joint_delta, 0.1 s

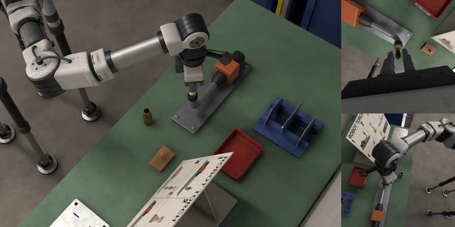R joints 39 100 -78 85 -80 102 -168, 795 47 183, 0 1 -100, 60 -80 -1, 22. Torso joints 572. Camera 1166 -556 1265, -30 40 -87, 83 55 -3

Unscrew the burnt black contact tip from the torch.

R500505495501505494615500
